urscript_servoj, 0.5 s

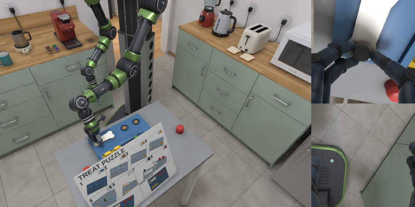R joints 1 -30 95 30 -62 55, 278 -205 720, 32 -22 -92, 21 -93 29, 126, tips 0 -75 146, 12 74 147, -12 74 147. L joints -12 30 63 -40 -89 -95, 655 175 916, 1 0 -100, 28 96 0, 19, tips 0 19 145, 12 -21 147, -12 -13 146. Torso joints 727. Base. Camera 1088 693 1826, -65 -27 -71, -43 90 4
servoj([0.0134, -0.5249, 1.6612, 0.5169, -1.0797, 0.9672]) # right
rq_move(0) # right
set_thumb([0.000, -0.075, 0.146]) # right
set_index([0.012, 0.074, 0.147]) # right
set_middle([-0.012, 0.074, 0.147]) # right
servoj([-0.2033, 0.5149, 1.1056, -0.6974, -1.5454, -1.6610]) # left
rq_move(217) # left
set_thumb([0.000, 0.019, 0.145]) # left
set_index([0.012, -0.021, 0.147]) # left
set_middle([-0.012, -0.013, 0.146]) # left
set_torso([0.727])
set_base([0.000, 0.000, 0.0000])

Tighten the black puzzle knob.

servoj([0.0137, -0.5229, 1.6597, 0.5166, -1.0811, 0.9678]) # right
servoj([-0.2025, 0.5128, 1.1055, -0.6971, -1.5462, -1.6647]) # left
rq_move(183) # left
set_thumb([0.000, 0.026, 0.145]) # left
set_index([0.012, -0.026, 0.146]) # left
set_middle([-0.012, -0.030, 0.147]) # left
